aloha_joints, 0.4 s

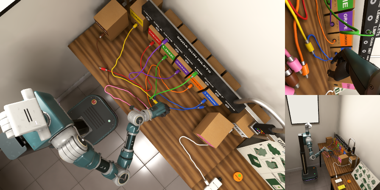R joints 3 48 -18 123 -7 -71 14, 510 -329 70, 29 -63 -72, 95 25 17, 12, tips 15 27 124, 15 66 125, 7 43 75, -10 40 66, -22 39 60. Torso joints 729. Base. Camera 390 -239 1338, 6 6 -100, 77 -63 1
[0.046, 0.844, -0.315, 2.151, -0.118, -1.232, 0.242, 0.13, 0.015, 0.027, 0.124, 0.015, 0.066, 0.125, 0.007, 0.043, 0.075, -0.010, 0.040, 0.066, -0.022, 0.039, 0.060, 0.729, 0.000, 0.000, 0.000]

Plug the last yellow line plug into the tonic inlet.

[0.135, 0.631, -0.484, 2.131, -0.324, -1.364, 0.220, 0.13, 0.015, 0.027, 0.125, 0.015, 0.066, 0.126, 0.007, 0.043, 0.075, -0.010, 0.040, 0.065, -0.022, 0.039, 0.059, 0.729, 0.000, 0.000, 0.000]
